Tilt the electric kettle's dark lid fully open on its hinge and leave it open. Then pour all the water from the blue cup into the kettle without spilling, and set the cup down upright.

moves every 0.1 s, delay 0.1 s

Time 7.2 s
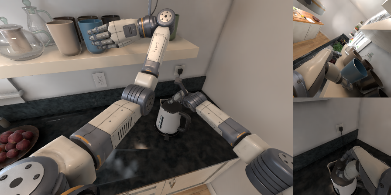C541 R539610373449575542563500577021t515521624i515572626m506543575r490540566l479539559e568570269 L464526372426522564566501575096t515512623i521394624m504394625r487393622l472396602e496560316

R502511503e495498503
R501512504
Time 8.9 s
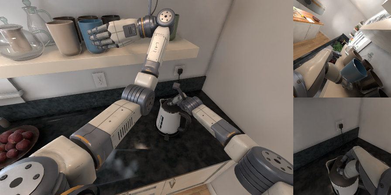C541 R539617374449575542564500577006t516531624i516561625m506543571r490540563l479539557e563571270 L464526372426522564566501575096t515512623i521394624m504394625r487393622l472396602e496560316

Ri500495499m500500497r500500497l501501498
Rt499504499i500496499m500500497r500500497l501501498
Rt499503499i500497499m500500497l500500498
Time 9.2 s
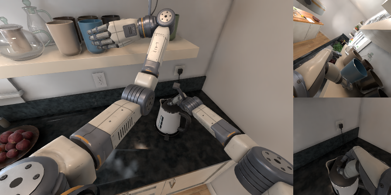C541 R539617374449575542564500577006t515531624i515561625m507544568r490540560l479540555e563571270 L464526372426522564566501575096t515512623i521394624m504394625r487393622l472396602e496560316

Rt499502500i500498500r500501499l500500498
R501498499502500501500t500501500i500499500m500501500l499500500
R501496499503500502500i500499500m500500502r499501501l500500501
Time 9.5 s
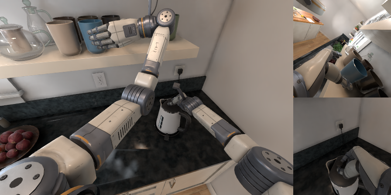C541 R539617374449575542563500577007t515531624i515562625m507544567r491540560l479540553e564571270 L464526372426522564566501575096t515512623i521394624m504394625r487393622l472396602e496560316

R503494498505500506500t501500500m500500503r499500502l500500502
R504491496507500509500i500500499r500500503l501500502
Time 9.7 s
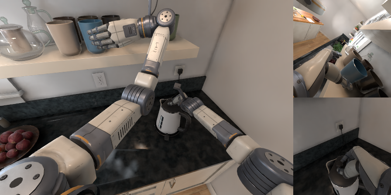C541 R539616374447573544564499577008t515530624i515562625m507544568r490541560l478540554e567572268 L464526372426522564566501575096t515512623i521394624m504394625r487393622l472396602e496560316

R506489494509500511500t499500500m500500502l501499502
R507487493511500513500t499500500m500500502r500500502l500499502
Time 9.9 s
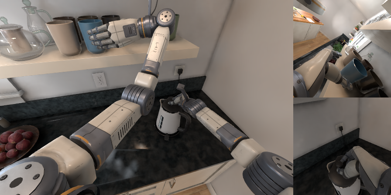C541 R540613373442566548564499577008t515530624i515563625m507544569r490541562l479540556e571574265 L464526372426522564566501575096t515512623i521394624m504394625r487393622l472396602e496560316

R509488492512500513500t499501500i500499500
R510489491512500514500t500503499i500496499
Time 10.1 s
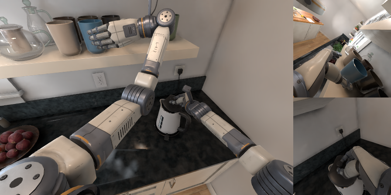C541 R542610372436555554564499577008t515530624i515563625m507544571r490541563l479539557e575578261 L464526372426522564566501575096t515512623i521394624m504394625r487393622l472396602e496560316

R510491490512500514500m500500499r500500499l501501499
R511492489512500514500t501503499m500500498r500500498l501501498
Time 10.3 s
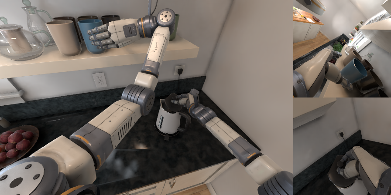C541 R544607370431543558564498577007t515531624i515563625m507544571r490541563l478539557e578583257 L464526372426522564566501575096t515512623i521394624m504394625r487393622l472396602e495560316

R512493489512500514500
R513494488512500514500m500500498
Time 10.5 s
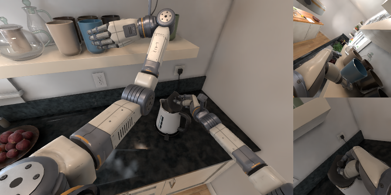C541 R547606367428530562564498576007t514531624i515562625m507544570r490541562l479540556e579587253 L464526372426522564566501575096t515512623i521394624m504394625r487393622l472396602e495560316

R513497488512501513500t501504499i500496499r500501499l500500499
R512499488512501513500i501495499m500500498r500501498e500511489
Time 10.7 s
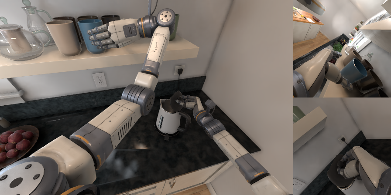C541 R550604365425517564565498576007t514531624i515562625m507544569r490541562l479540555e578591249 L464526372426522564566501575096t515512623i521394624m504394625r487393622l472396602e495560316

R512500489510500512500t502505499i501494499m500500498r500501497l500501498e503504493
R511501491508500510500t502506499i501493498m500500497e502503496
